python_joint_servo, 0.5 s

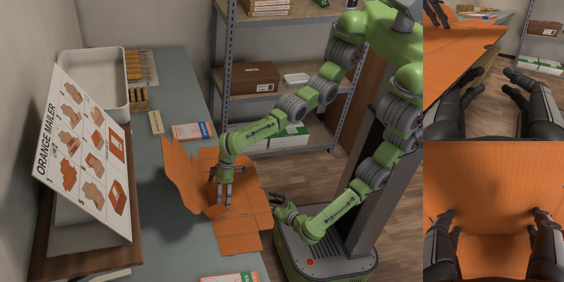R joints -28 33 38 21 29 -103 -30, 619 67 797, 13 0 -99, 0 100 0, 126, tips 18 -75 146, 18 75 146, -18 74 147, -18 -74 147. L joints 23 -35 57 49 104 -105 15, 418 87 734, 33 -88 -33, -94 -35 0, 32, tips 18 24 146, 18 -24 147, -18 -24 147, -18 24 147. Torso joints 643. Base. Camera 855 990 1889, -16 -74 -66, -98 19 3
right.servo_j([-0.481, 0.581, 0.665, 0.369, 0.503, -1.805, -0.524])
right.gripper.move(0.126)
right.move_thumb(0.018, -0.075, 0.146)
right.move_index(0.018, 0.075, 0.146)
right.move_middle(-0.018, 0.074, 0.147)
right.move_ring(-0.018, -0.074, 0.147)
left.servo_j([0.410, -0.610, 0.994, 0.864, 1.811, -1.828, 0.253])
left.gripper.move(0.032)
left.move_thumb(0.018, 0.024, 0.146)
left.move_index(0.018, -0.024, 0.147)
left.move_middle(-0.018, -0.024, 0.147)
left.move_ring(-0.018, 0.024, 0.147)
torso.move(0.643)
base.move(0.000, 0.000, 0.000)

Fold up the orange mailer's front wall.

right.servo_j([-0.482, 0.582, 0.648, 0.370, 0.492, -1.786, -0.533])
right.gripper.move(0.119)
right.move_thumb(0.018, -0.072, 0.147)
right.move_index(0.018, 0.073, 0.147)
right.move_middle(-0.018, 0.073, 0.147)
left.servo_j([0.360, -0.688, 1.223, 0.968, 1.767, -1.996, 0.554])
left.gripper.move(0.033)
left.move_middle(-0.018, -0.024, 0.146)
